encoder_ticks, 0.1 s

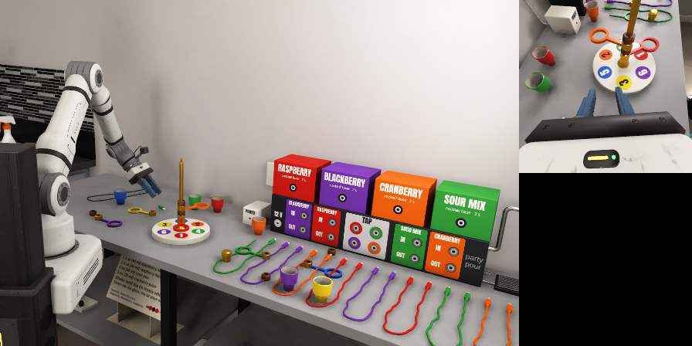R joints 6 38 105 -53 60 -42, 542 -208 984, -20 -67 -71, -96 28 0, 36. Torso joints 558. Base. Camera -1110 -522 1518, 97 -5 -26, -4 -100 5
2120,2485,3243,1446,2732,1565,36,558,0,0,2048

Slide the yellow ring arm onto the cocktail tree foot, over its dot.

2094,2561,3116,1548,2763,1542,36,558,0,0,2048
